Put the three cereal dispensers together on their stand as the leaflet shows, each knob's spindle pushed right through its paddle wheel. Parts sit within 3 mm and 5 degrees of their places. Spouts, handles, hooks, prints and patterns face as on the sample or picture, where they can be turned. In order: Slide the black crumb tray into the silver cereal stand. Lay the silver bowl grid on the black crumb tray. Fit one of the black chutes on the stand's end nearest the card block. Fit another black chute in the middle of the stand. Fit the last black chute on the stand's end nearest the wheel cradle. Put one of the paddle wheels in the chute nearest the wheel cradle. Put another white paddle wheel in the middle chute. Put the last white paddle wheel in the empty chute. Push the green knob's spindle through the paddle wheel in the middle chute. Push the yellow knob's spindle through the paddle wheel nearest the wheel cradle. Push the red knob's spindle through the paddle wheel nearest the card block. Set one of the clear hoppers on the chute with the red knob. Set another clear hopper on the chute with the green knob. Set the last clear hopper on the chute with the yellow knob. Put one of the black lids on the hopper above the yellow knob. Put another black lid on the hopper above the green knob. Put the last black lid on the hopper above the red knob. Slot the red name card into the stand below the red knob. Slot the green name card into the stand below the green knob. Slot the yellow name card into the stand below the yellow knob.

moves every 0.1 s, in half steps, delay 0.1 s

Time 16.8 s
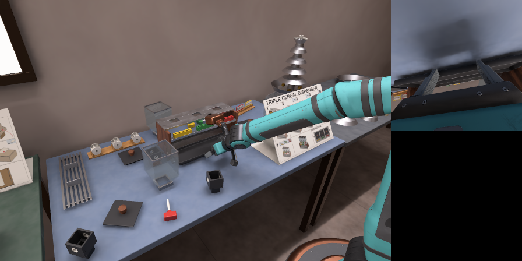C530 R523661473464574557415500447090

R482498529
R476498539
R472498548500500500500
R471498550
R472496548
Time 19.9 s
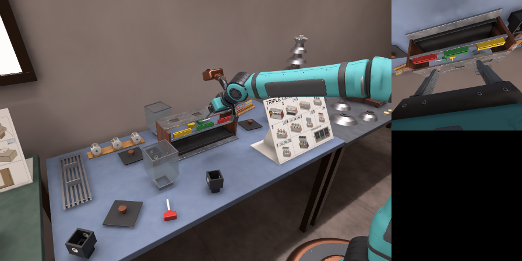C530 R520612477464574557415500447090

hold
B502502500
B509507500
B519515500
B529523500
B538531500
B545537500
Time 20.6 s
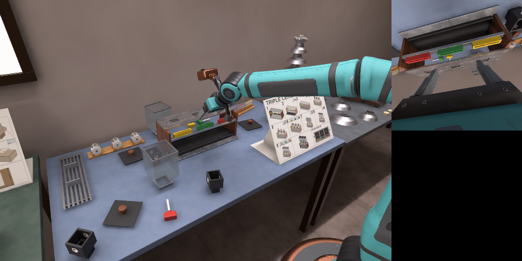C530 R512612478464574556415500447090

B550541500
B553543500
B554544500
B553543500
B550540500
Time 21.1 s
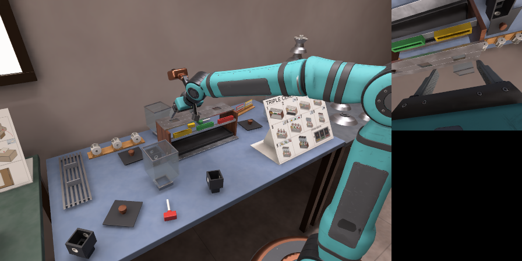C530 R480613481464574557415500447090

B545536500
B538531500
B529524500
B519515500
B509507500
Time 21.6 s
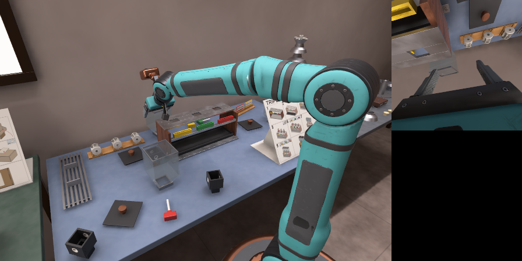C530 R452613483465574557415500447090

hold
hold
hold
hold
hold
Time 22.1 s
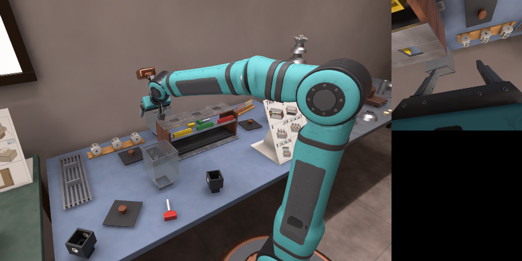C530 R450612483464574557415500447090

hold
R485502493502492501460
R465508488503482502460
R431520478505462503460
R405528469505448506460
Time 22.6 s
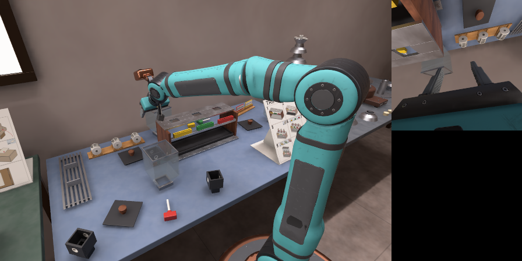C530 R447613482461574555418500442054

R389532461507440508500
R384532458506438508500
R387532458505438509500
R387530459505438509500
R390532459503438512500
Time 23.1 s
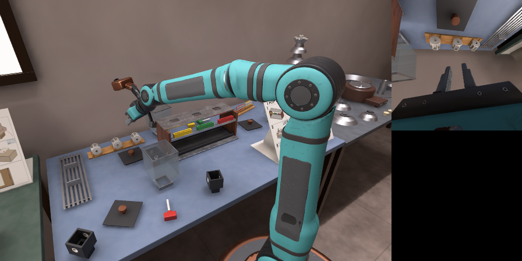C530 R424621475438570537449500414024

R383532456502434512500
R375536451502428514500
R363540445500422515500
R355542441499416515500
R357542440498416516500
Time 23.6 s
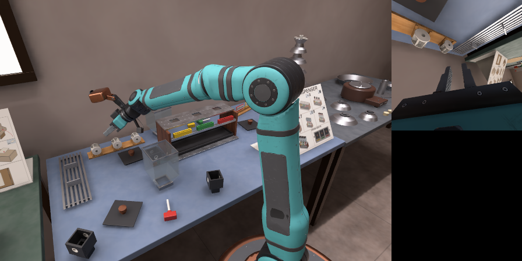C530 R398629465423564503496500400024

R367538441496420516500
R388534450496430514500
R415524461496446509500
R444516473495464507500
R472504485496480505500
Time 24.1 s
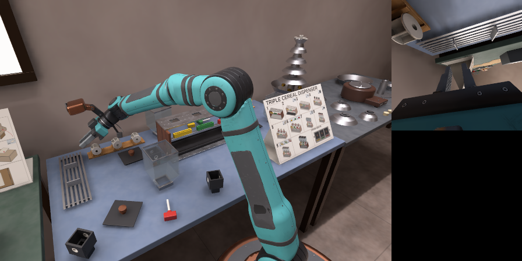C530 R374637455427558464545500410024

hold
R499496497
R501498498500500500500
hold
hold
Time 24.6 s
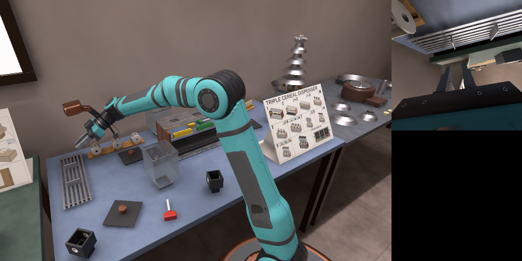C530 R371638454428556459550500413024

R501508498
R498524499
R493550496
R490570494
R487580490
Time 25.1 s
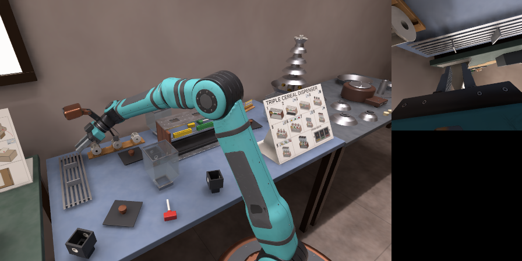C530 R370643453428556459550500413024

R484576488
R482566487502500501500
R480550486
R482534487
R487520490
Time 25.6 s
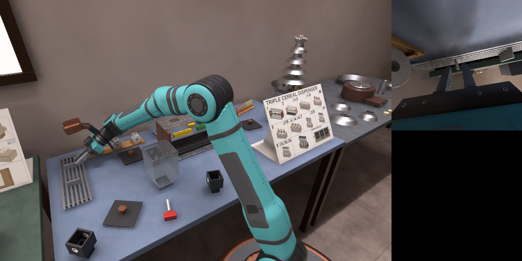C530 R367658451428556459550500413024

R491510495
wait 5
R503496499
R504496500
hold
hold
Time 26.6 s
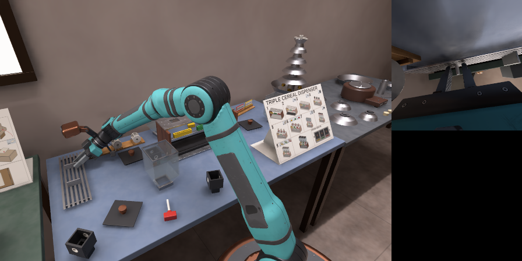C530 R365660450428556459550500413024

hold
hold
R501496498500500500476
hold
hold
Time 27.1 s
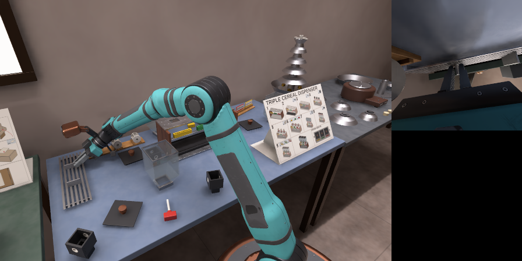C530 R365660450428556459550500413004

R502496501
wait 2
R503492499
R503484499
R509464500
R521442503
R541416505
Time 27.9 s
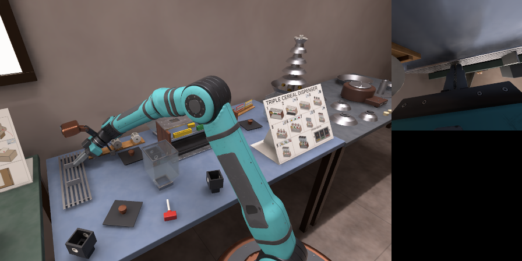C530 R365658450428557459550501413003

R561396507
R578380508497500501500
R591372510
R599372513
R600370511
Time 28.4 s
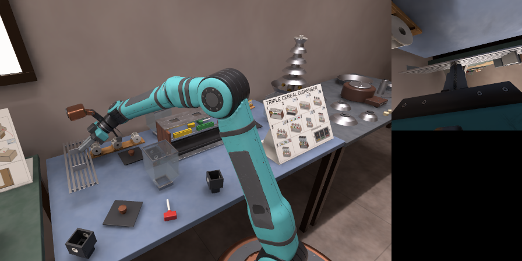C530 R377638452428556459550500413003

R604378511500504500500
R608388513500508500500
R619412517500518500500
R630436521500528500500
R641462524498538499500
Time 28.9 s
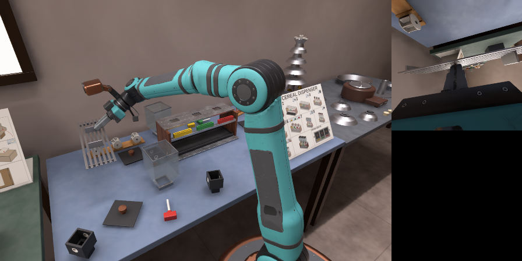C530 R399614455426556462546501411003

R652480524498544499500
R656492525498548499500
R659498528500552500500
R660498529500552500500
R661498529500552500500
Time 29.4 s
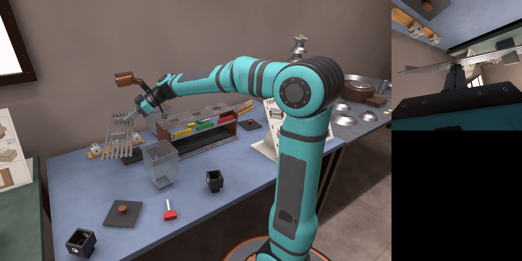C530 R430610460418556486517500401003

R662498529500552500500
R663500529500552498500
R664498527500552498500
R663498527500552498500
R665498527500554500500
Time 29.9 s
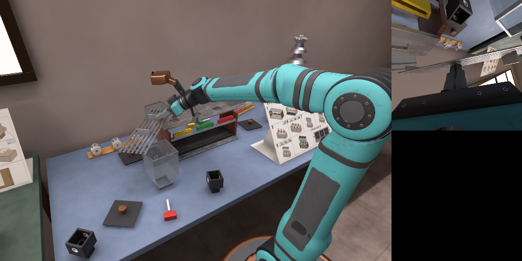C530 R463610466419556517480500402003

R664498528500554500500
R667498530500554500500
R667498528500552500500
R669498527500552500500
R669498527500552500500
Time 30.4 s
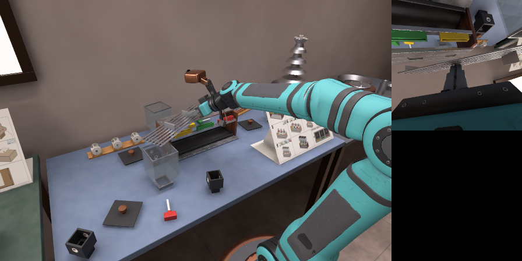C530 R497610472431556546445500417003

R663504526499552498500
R653514524499550499500
R629538519500542500500
R598566514500532500500
R563600509500520500500
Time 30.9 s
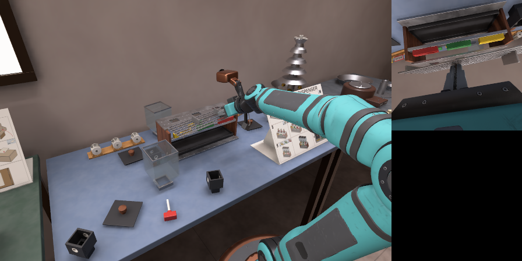C530 R530612477451556567420500441003

R530624508
R509630508
R498620511
R495592511
R495560511
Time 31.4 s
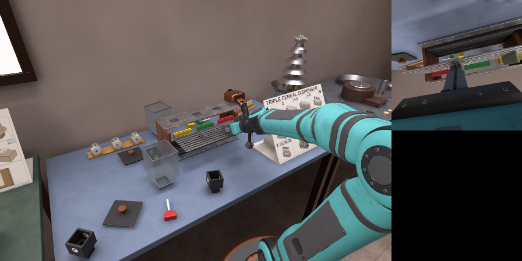C530 R537636479457556571415501448003

R496532507
hold
hold
hold
hold
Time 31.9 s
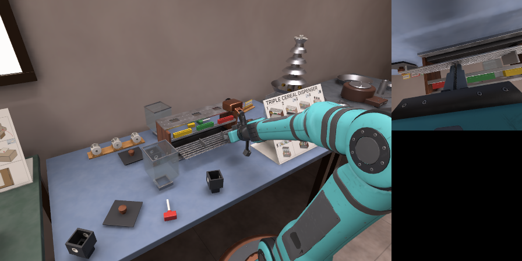C530 R536644481457556571415500448003

hold
R501496498501500503500
R499496497
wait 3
R496498507
R490500517
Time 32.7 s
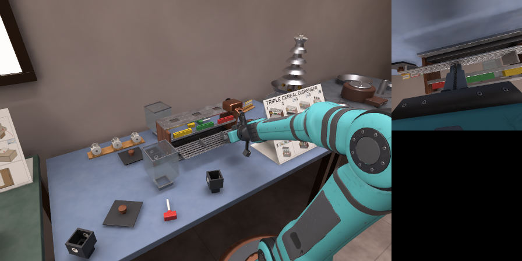C530 R536644481457556571415500448003

R480502532
R475504545
R469508554
R467512557501498503500
R467520555
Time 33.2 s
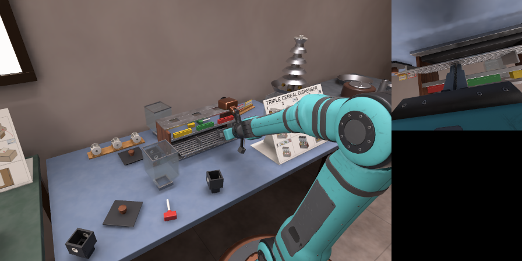C530 R531646489457556571415500448003

R469526551
R470526549498500499500
R469524547497500498500
R470516545495500497500
R474508543494500499500
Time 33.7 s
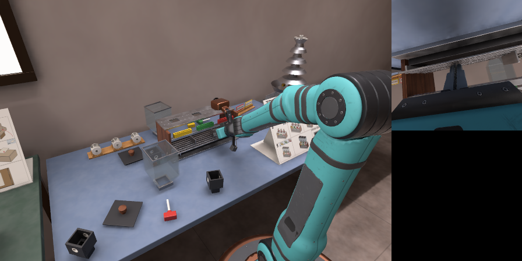C530 R524651500457557570415500447003

R478504536494500499500
R483502527
R490504517501500503500
R496506507
R498510499507500504500
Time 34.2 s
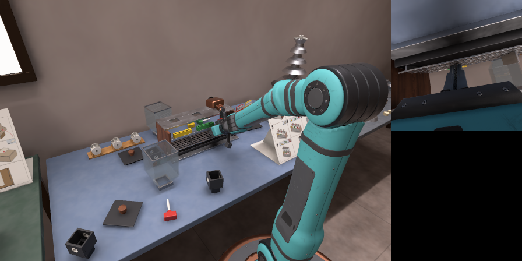C530 R520654507458560568415500448003

R500512496507500504500
R501512494507500504500
R503508495
R502504497
hold
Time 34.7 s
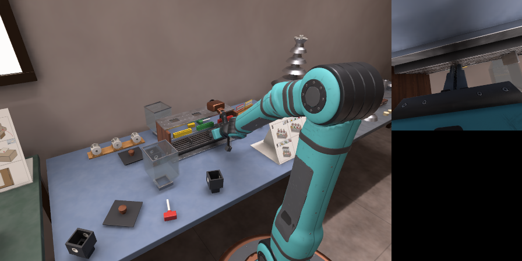C530 R520656507456556570415500448003

hold
hold
R501500498500500500517
hold
hold
hold
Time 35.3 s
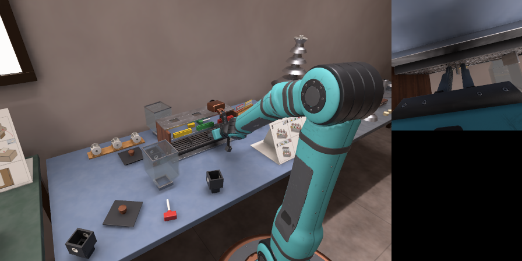C530 R520657507456556570415500448020

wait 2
R504492490
R509484482
R518472467
R527464456
R531458449
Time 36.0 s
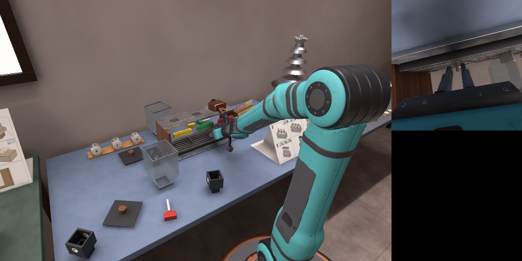C530 R522654504456556570415500447020

R533458447
R526464457
R520474468
R512486481
hold
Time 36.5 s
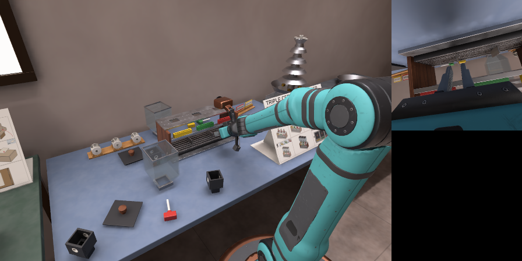C530 R528647495456556570415500447020

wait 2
E500502
E500517
E500544
E500580
E500613
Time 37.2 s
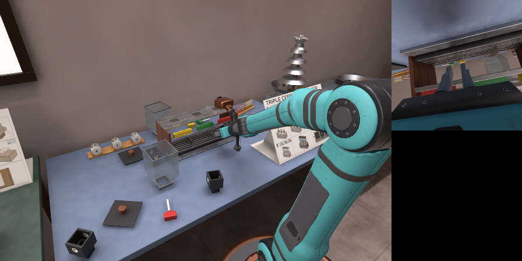C530 R528647494456556570415500447020

E500637
E500647
E500643
E500624
E500592
